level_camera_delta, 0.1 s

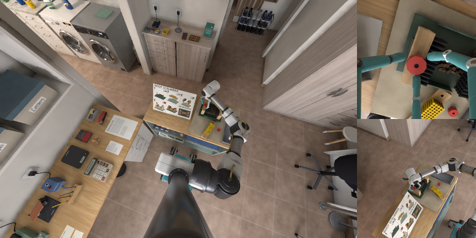R 266 1054 560, 0 100 0, 87 0 -49, 43, tips 0 -28 199, 24 14 200, -24 14 199. Base. Camera 1185, 0 93 36, 100 0 0

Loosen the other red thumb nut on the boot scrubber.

R500500500500500500494t500503500i496498500m503498500 B500500500
